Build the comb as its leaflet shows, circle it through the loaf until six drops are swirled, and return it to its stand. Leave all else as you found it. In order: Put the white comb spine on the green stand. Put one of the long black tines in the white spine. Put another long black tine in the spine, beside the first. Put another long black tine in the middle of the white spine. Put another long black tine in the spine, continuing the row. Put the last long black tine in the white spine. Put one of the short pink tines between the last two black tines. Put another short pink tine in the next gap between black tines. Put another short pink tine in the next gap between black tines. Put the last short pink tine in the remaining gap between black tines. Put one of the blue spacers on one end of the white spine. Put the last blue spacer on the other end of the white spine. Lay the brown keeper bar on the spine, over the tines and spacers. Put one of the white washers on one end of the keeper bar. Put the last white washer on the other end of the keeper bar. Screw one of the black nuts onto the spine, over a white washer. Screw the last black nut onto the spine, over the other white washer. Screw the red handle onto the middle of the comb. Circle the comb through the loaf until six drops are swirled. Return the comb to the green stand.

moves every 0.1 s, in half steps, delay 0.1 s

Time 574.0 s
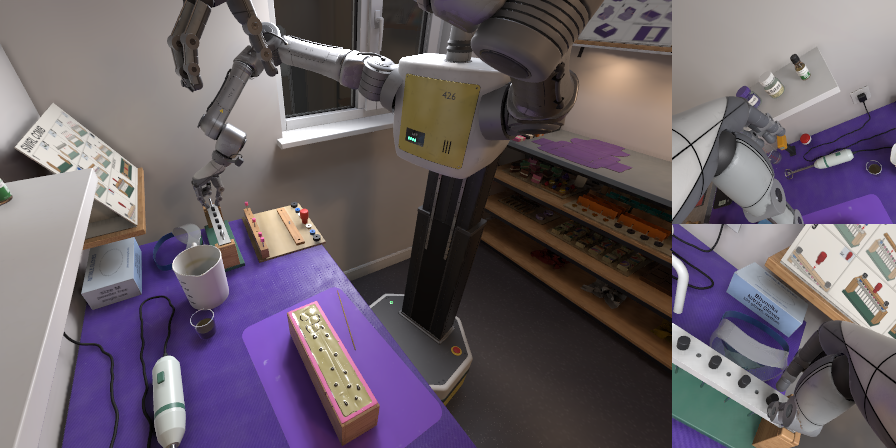C535 R392637478497600499410497456006t516534634i517566636m507547574r489544567e447527548 L460520373500600500575500566104t509510633i525388635m506387635r489387631e556505357

R593502518497502510500m500501504r500500503
R599512519494502510500m500500502
R599518517495504509500m500500502r500500501
R599522517497504510500m500500502e501520510
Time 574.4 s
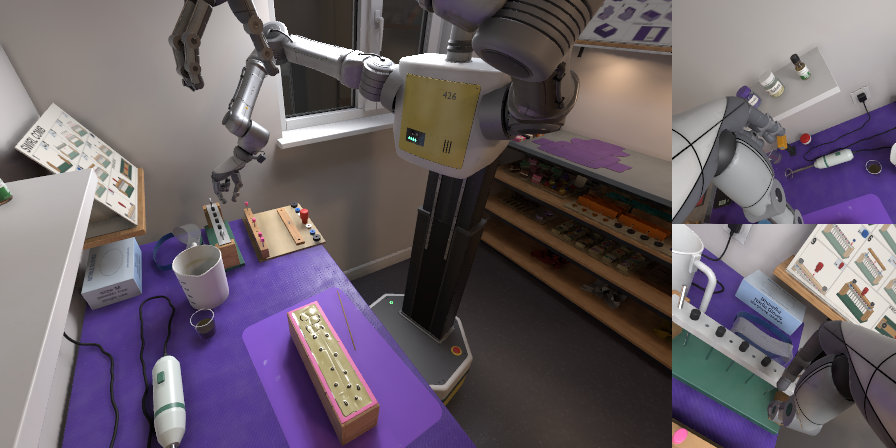C535 R411638482490599495410489457006t516535634i517566636m507548578r489544571e451530558 L461520373500600500575500566104t509510633i525388635m506387635r489387631e556505357

R583522512498502508500e496518500
R552518506497500505500
R530518503e497532505
R526520503e504550521
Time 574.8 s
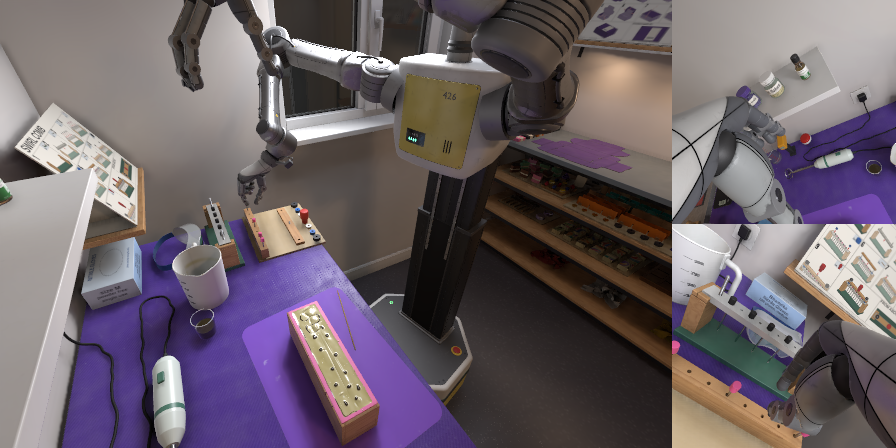C535 R425642484485599493410483459006t516535634i517566636m507548580r489543571e450535560 L460520373500600500575500566104t509510633i525388635m506387635r489387631e556505357

R525520505499502502500e511562534
R523524504e515572538
R517530503e520582541
R513534501e527592543 Le494504503
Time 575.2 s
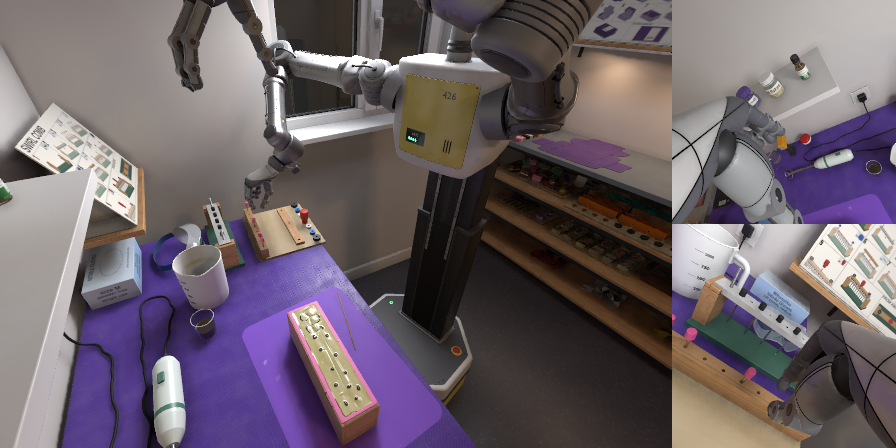C535 R430647485484599493410483460006t516535634i517566636m507548580r489543571e454549568 L460520373500600500575500566104t509510633i525388635m506387635r489387631e556505357

R513538498e537604548
R511542497499498502500e552622550
R507544499e567632549
R502536501e567620536
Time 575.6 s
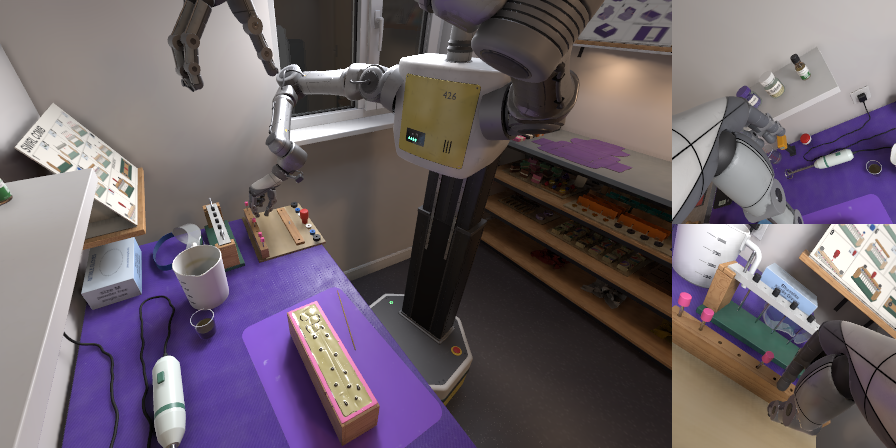C535 R432657484485599493410483459006t516535634i517566636m507548580r489543571e465574578 L460520373500600500575500566104t509510633i525388635m506387635r489387631e556505357

R498526499499502502500e555596520
R491514495e527556501
R487504490
R484500488
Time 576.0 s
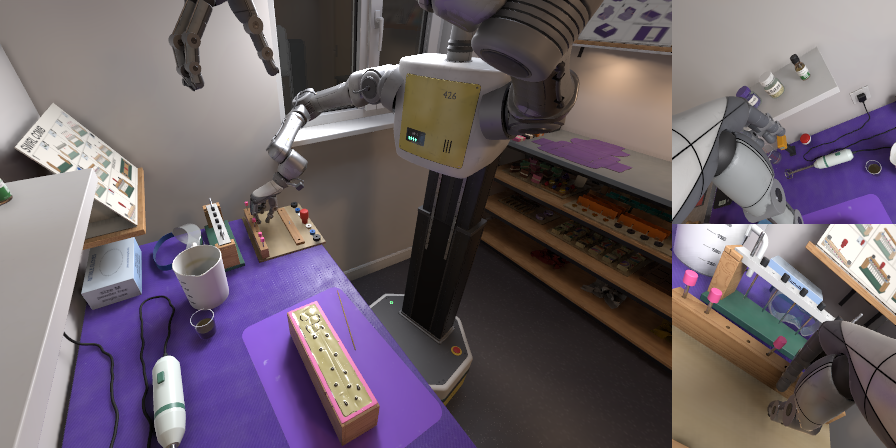C535 R430661484484599493410483460005t516535634i517564635m507548580r489543571e472587580 L461520373500600500575500566104t509510633i525388635m506387635r489387631e556505357

R485498489i499503500
R486498492
R486498492
R486498492i499504501
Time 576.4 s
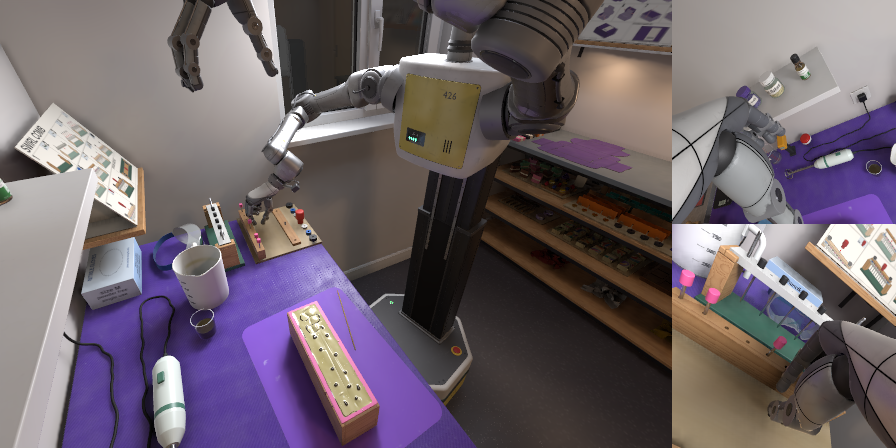C535 R426662482484598493410483460005t516535634i517564635m507548580r489543571e470587579 L460520373500600500575500566104t509510633i525388635m506387635r489387631e556505357

R488498493
Ri499505501
hold
hold
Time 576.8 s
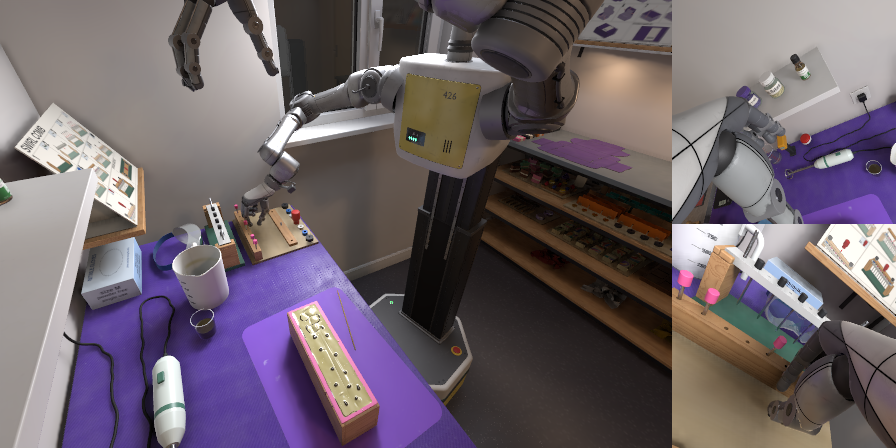C535 R424662481484599493410483460005t516535634i517565635m507548580r489543571e469587578 L460520373500600500575500566104t509510633i525388635m506387635r489387631e556505357

R507482508t500499500i499506501
R510462515t500498500i499507501
R504442518i500502500m500499500
R490430522i500499499
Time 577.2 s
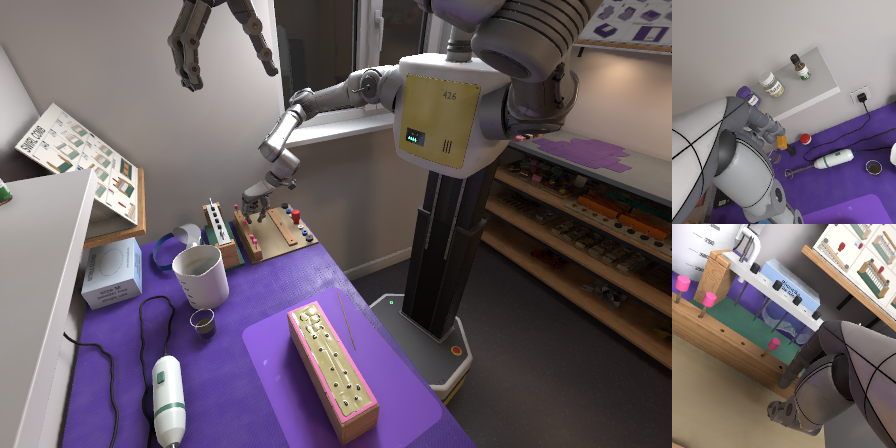C535 R425657483484598493410483460010t516534634i516571636m507548580r489543571e469580580 L460520373500600500575500566104t509510633i525388635m506387635r489387631e556505357

R470438529504498493500t500499500
R451456534508494486500i500499500
R436476540508492482500
R431490541508492482500
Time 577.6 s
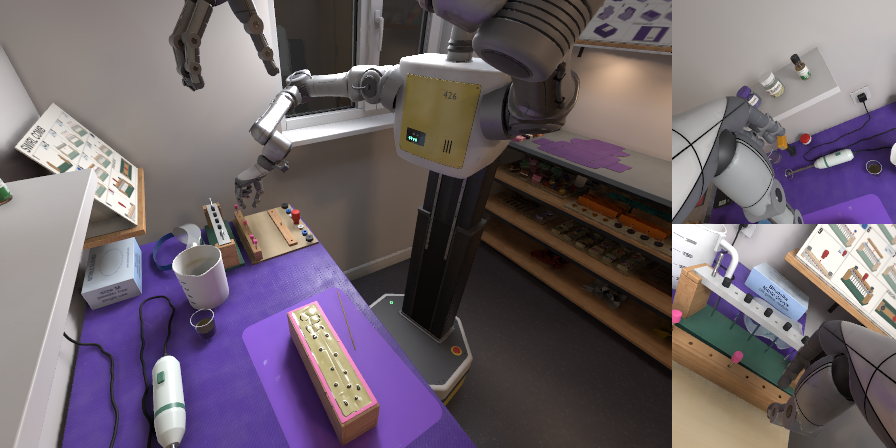C535 R417645490490599496411490456009t516533634i516569635m507547580r489543571e465562581 L461520373500600500575500566104t509510633i525388635m506387635r489387631e556505357

R443502539504496489500
R462508534
R484506521
R498500508
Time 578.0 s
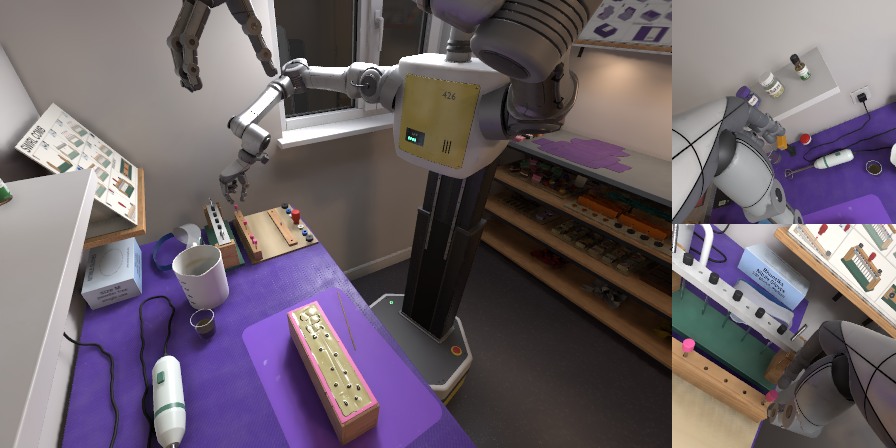C535 R406647498498600499411498454009t516533634i517569636m507547580r489543571e464558581 L460520373500600500575500566104t509510633i525388635m506387635r489387631e556505357

hold
hold
R501508489
R499516481
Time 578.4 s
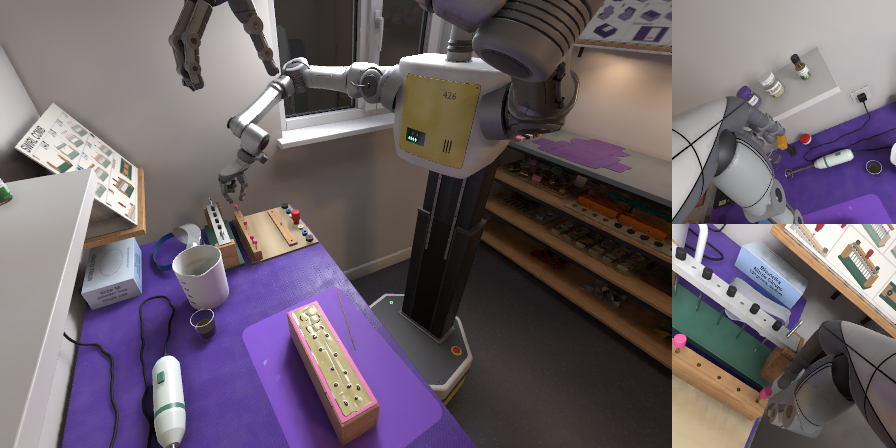C535 R406647498498600499411497454009t516533634i517569636m507547580r489543571e464559580 L460520373500600500575500566104t509510633i525388635m506387635r489387631e556505357

R501520487
R503518495
R503510499
R504502500
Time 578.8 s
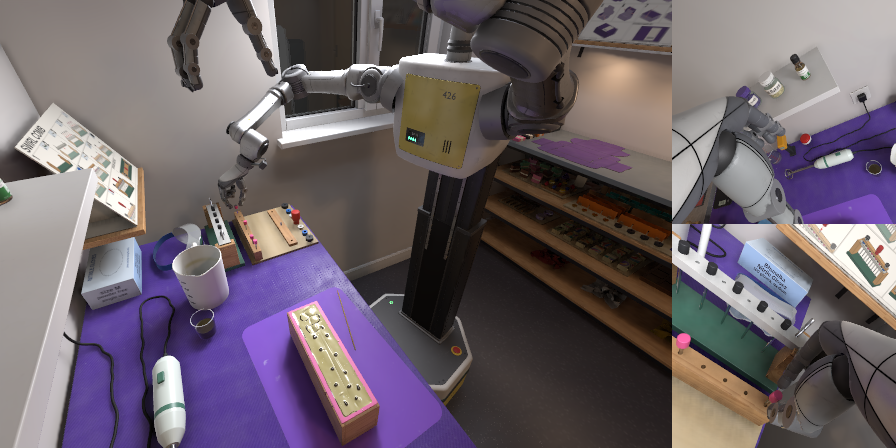C535 R405652495498600499411498454009t516533634i517569636m507547580r489543571e463564579 L460520373500600500575500566104t509510633i525388635m506387635r489387631e556505357

hold
Rt500501500i500498500
Rt500504500i500495500
hold
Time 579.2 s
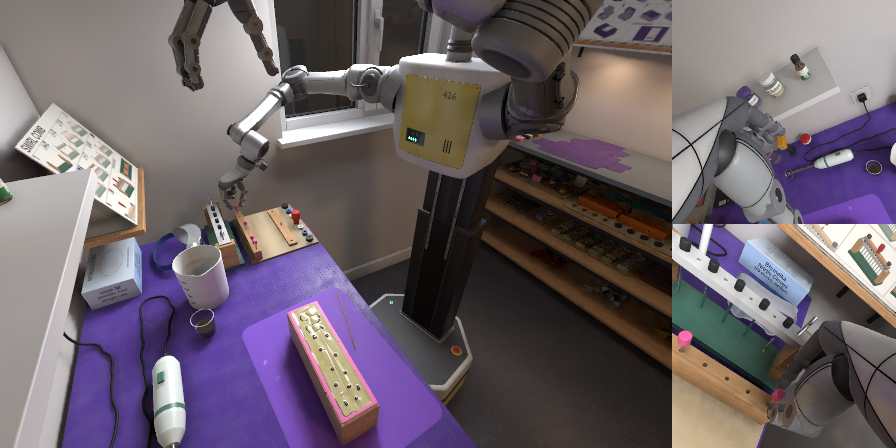C535 R405652496498600499411497454008t516533634i517568636m507547580r489543571e463564579 L460520373500600500575500566104t509510633i525388635m506387635r489387631e556505357

Rt501504500i501494500
Rt501503500i501495500
Rt501503500i501494500
Rt500502500i500497499
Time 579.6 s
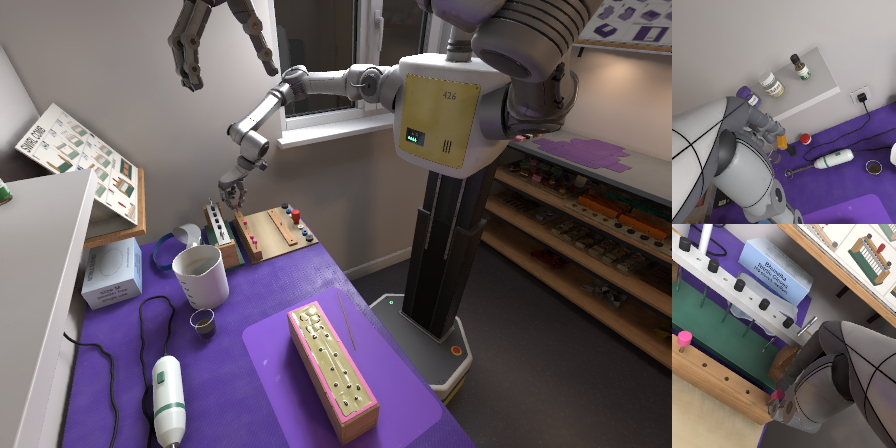C535 R405652495498600499411497454002t516537634i517562636m507547580r489543571e463564579 L460520373500600500575500566104t509510633i525388635m506387635r489387631e556505357

Rt501506498i501493497m500500497r500500497
R503494499t501507497
R503476499t501509498i501492498m500500496r500500497
R503456499t501509498m500500497r500500497
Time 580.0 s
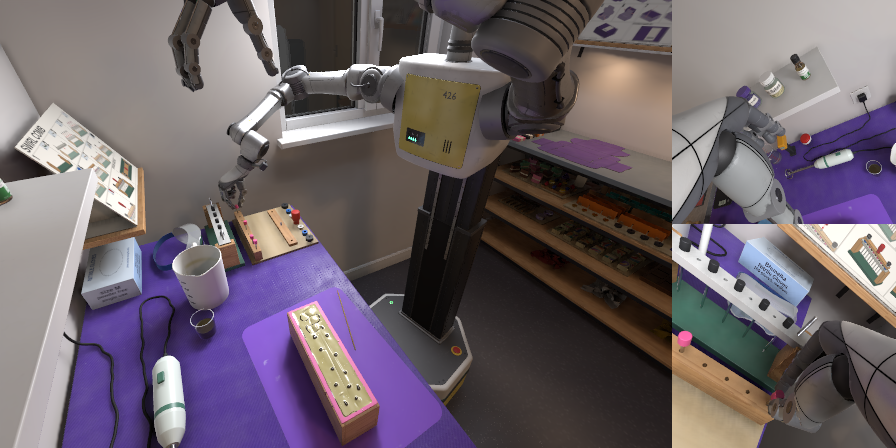C535 R405651495498600499411498454001t516537634i517561635m507547577r489544569e463563579 L460520373500600500575500566104t509510633i525388635m506387635r489387631e556505357

R504444500t501508498m500500497r500500497
R504434500t501507498m500500497r500500497
R502422497
R500416491t501507498m500500497r500501498
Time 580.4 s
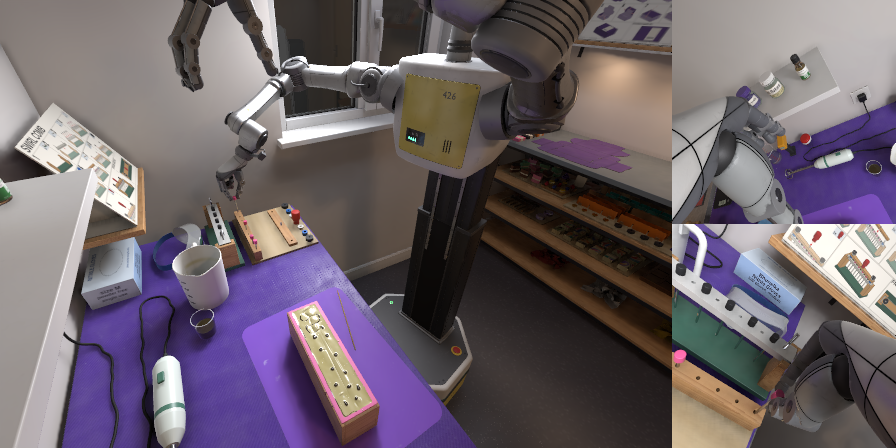C535 R405638495497600499411497454000t516538634i517561636m507547573r489544565e464551580 L460520373500600500575500566104t509510633i525388635m506387635r489387631e556505357

R495420472
R489434450
R481458432t501508498m500501498r500501498
R479480424500502500500
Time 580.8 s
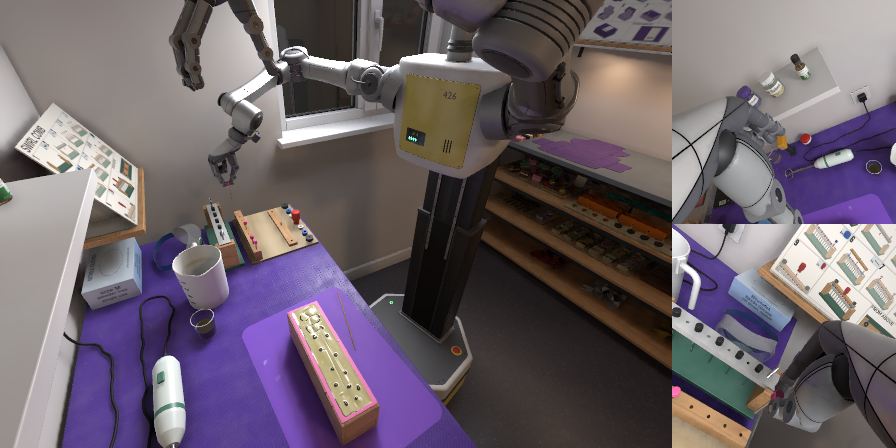C535 R403623488497600499411497454000t516537634i517561636m507547571r489545563e460552576 L461520373500600500575500566104t509510633i525388635m506387635r489387631e556505357

R483492433
R488494452
R498496476
R504496493
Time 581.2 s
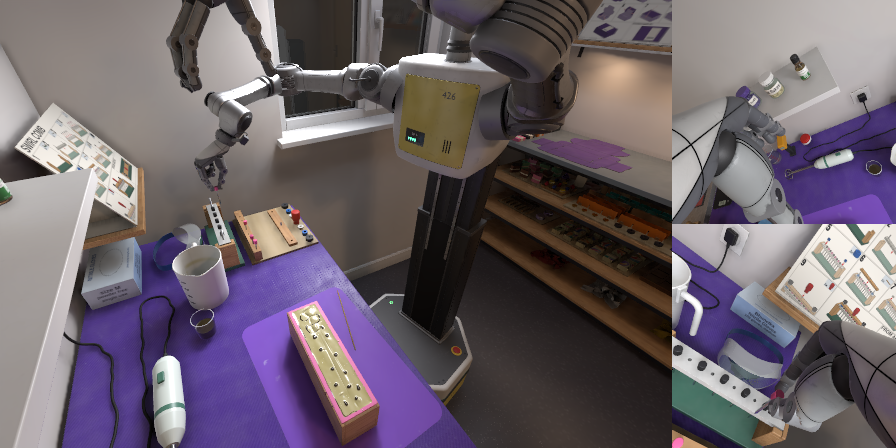C535 R399622475498600499411498455001t516537634i517561636m507548570r489545562e454561568 L460520373500600500575500566104t509510633i525388635m506387635r489387631e556505357

hold
hold
hold
hold
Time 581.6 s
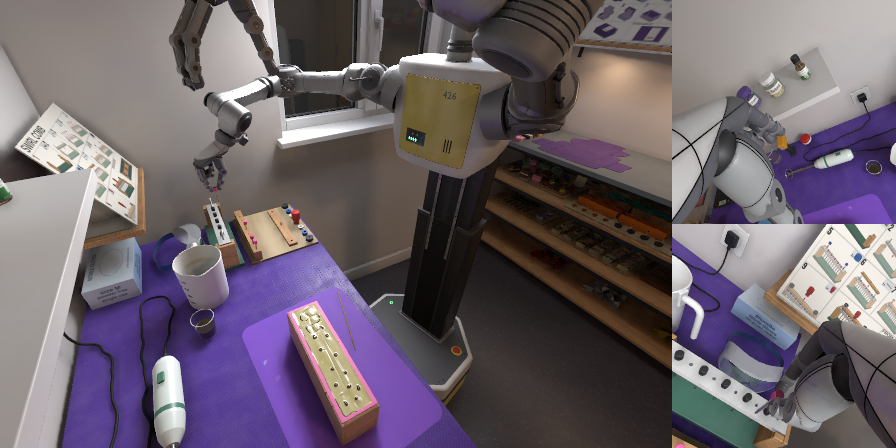C535 R399621475498600499411497455001t516537634i517561636m507548570r489545562e454561568 L461520373500600500575500566104t509510633i525388635m506387635r489387631e556505357

R502498501
R502498501
hold
hold
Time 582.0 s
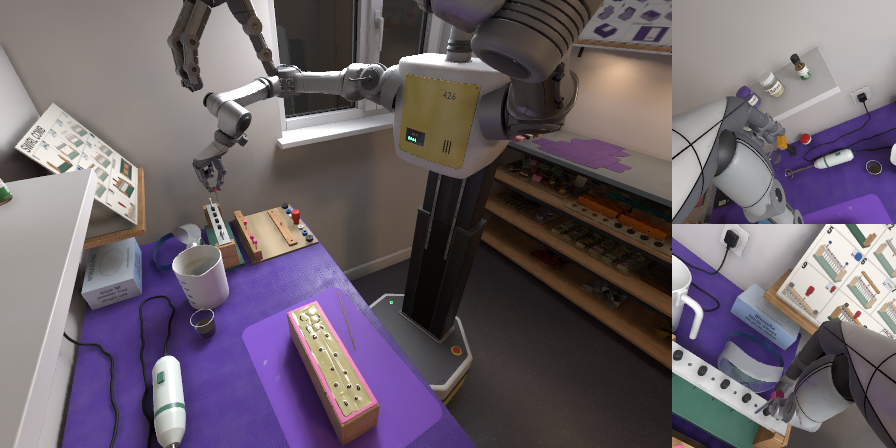C535 R399622475498600499411497455001t516537634i517561636m507548570r489545562e454561568 L460520373500600500575500566104t509510633i525388635m506387635r489387631e556505357

hold
hold
R489510499496500503500e500526496
R479520497494500506500e499534493
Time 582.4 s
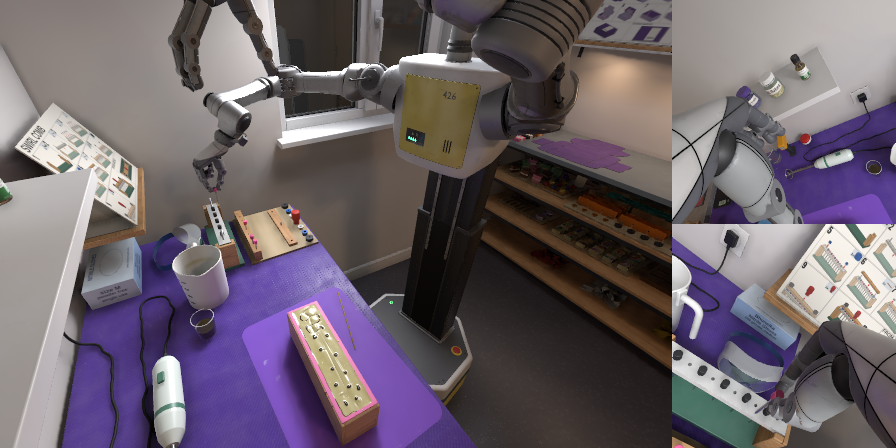C535 R397623474497600498411496455001t516537634i517561636m507548570r489545562e454562568 L460520373500600500575500566104t509510633i525388635m506387635r489387631e556505357

R481522496e498528492
R488518498497500505500e498518495
R495514497
R501512498
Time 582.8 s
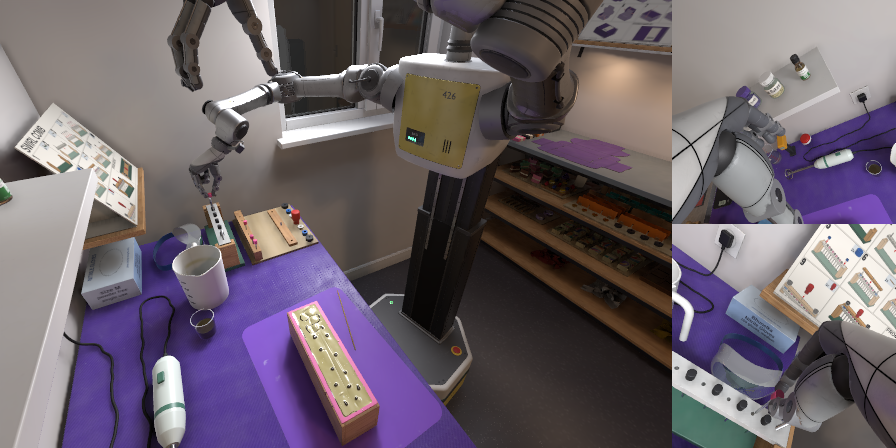C535 R393628474494600496411493455001t516537634i517561636m507548570r489545562e454566567 L460520373500600500575500566104t509510633i525388635m506387635r489387631e556505357

R504512500
R503512502
hold
hold
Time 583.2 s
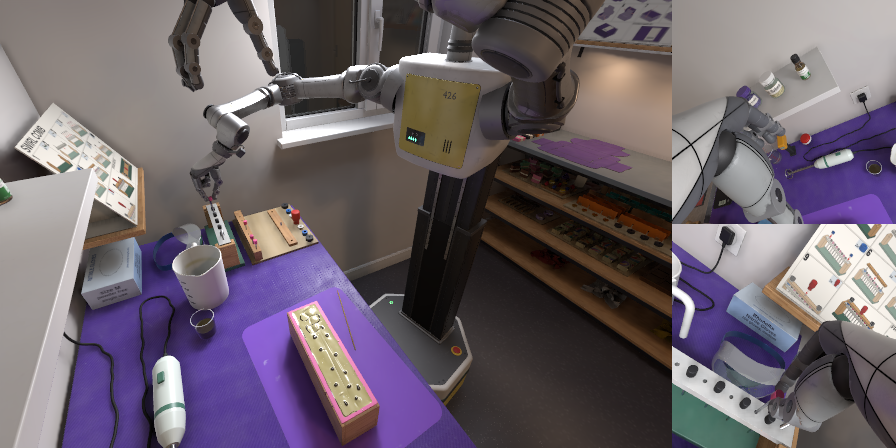C535 R393630474494600495411492455001t516537634i517561636m507548570r489545562e455568567 L460520373500600500575500566104t509510633i525388635m506387635r489387631e556505357

R504498500
hold
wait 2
R504496500
hold
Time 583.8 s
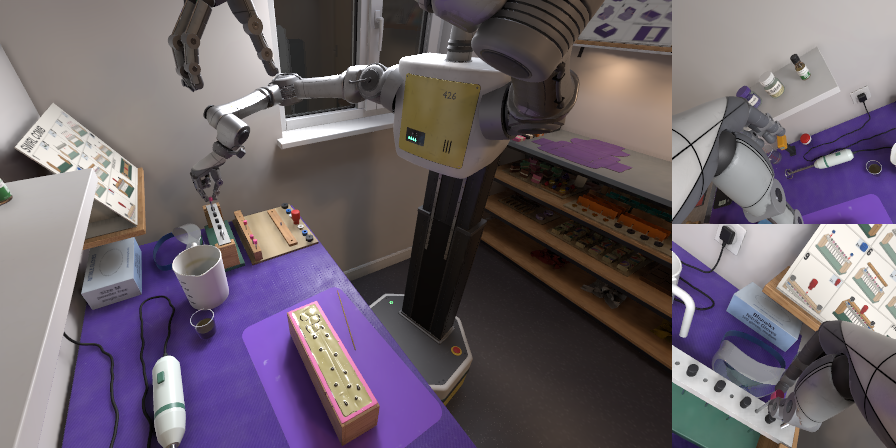C535 R394630474494600495411492455001t516537634i517561636m507548570r489545562e455567567 L460520373500600500575500566104t509510633i525388635m506387635r489387631e556505357

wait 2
R504520500
R503544499
R503552499
R503544499t501506498i501494498
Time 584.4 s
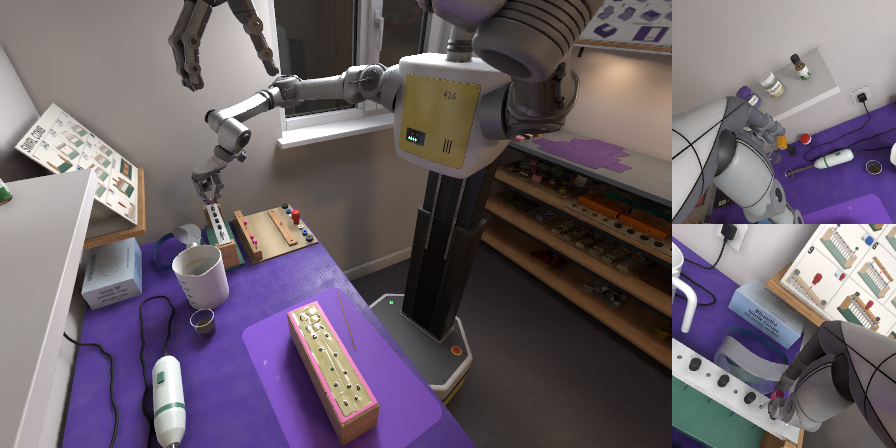C535 R394637474494600496411493455001t516537634i517561636m507548570r489545562e455572566 L460520373500600500575500566104t509510633i525388635m506387635r489387631e556505357

R504526500t500502499i500498499
Rt500499500i500501500
hold
Rt500499500i500501500
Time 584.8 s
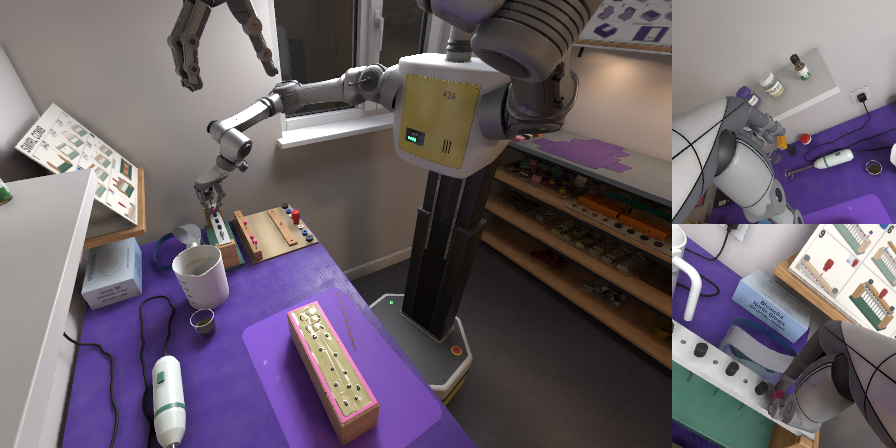C535 R394642474494600495411492455003t516536634i517562636m507548570r489545562e455574566 L460520373500600500575500566104t509510633i525388635m506387635r489387631e556505357

Rt500499500
Rt500497500i500503500
Ri499504500
Rt500499500m500500501r500500501
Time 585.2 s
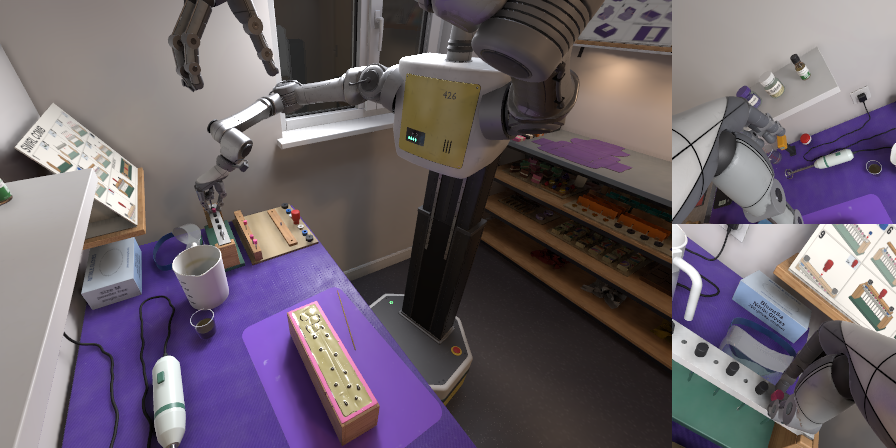C535 R394642474494600496411492455006t516534634i517564636m507548569r489545562e455574566 L460520373500600500575500566104t509510633i525388635m506387635r489387631e556505357

Rt500501500m500499505r500499505
R503492499t500501500m500500505r500499506
R505472498t500499500i500502499m500501504r500499506
R514454499m500501504r500499505
